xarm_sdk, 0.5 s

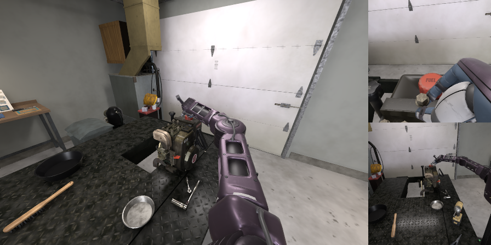R 506 -721 371, 71 -14 -69, -20 -98 0, 0, tips 13 31 105, 14 46 106, 6 37 56, -8 35 50, -18 34 46. Base. Head -58 26. Camera 99 -83 686, 48 -76 -44, -85 -53 0
arm.set_servo_cartesian([505.6, -720.6, 371.1, -179.7, -46.7, -11.8])
arm.set_gripper_position(0)
arm.move_thumb(12.8, 30.6, 104.6)
arm.move_index(13.6, 46.2, 105.8)
arm.move_middle(5.6, 36.9, 56.1)
arm.move_ring(-8.1, 34.7, 50.2)
arm.move_little(-18.3, 34.1, 45.5)
base.move(0.0, 0.0, 0.0)
head.move(-57.9, 25.8)

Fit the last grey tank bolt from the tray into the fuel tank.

arm.set_servo_cartesian([510.3, -721.1, 342.4, -180.1, -46.9, -11.3])
arm.move_thumb(13.6, 36.2, 102.8)
arm.move_index(14.5, 40.3, 103.9)
arm.move_middle(5.7, 36.9, 56.2)
arm.move_little(-18.1, 34.0, 45.6)
